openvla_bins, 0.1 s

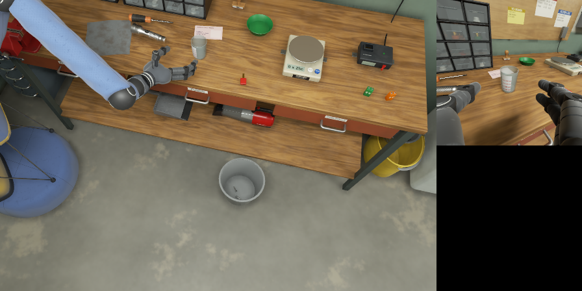R -155 -350 1371, 55 -57 60, 81 54 -23, 114, tips 0 -69 177, 15 68 178, -15 67 178. Camera 2062, 2 -42 -91

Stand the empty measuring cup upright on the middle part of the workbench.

done
